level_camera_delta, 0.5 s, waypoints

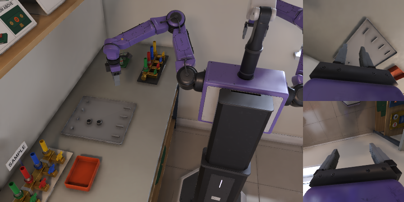R 582 755 1350, 0 100 0, -97 0 26, 94. L -195 877 1109, 1 100 1, 29 1 -96, 38. Base. Camera 1046, 0 68 73, 100 1 0

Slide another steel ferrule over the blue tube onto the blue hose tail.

R500500500 L410578337499499501500 B500500500
